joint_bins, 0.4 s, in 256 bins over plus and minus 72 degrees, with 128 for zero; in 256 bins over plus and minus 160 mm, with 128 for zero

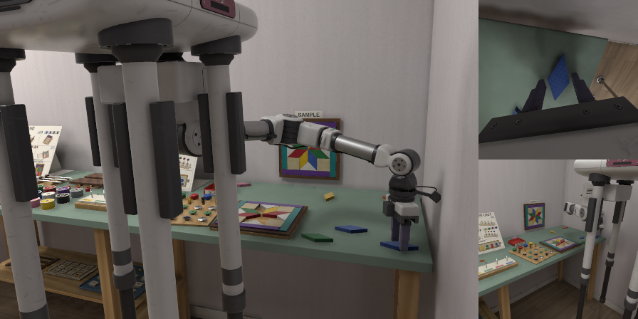R joints 24 87 101 87 92 79 137, 452 -516 21, -1 1 -100, -93 -36 0, 49. Torso joints 662. Base. Camera -609 -487 479, 90 37 -21, 37 -93 -4

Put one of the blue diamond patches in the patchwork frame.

128 128 128 128 128 128 128 76 128 128 128 128
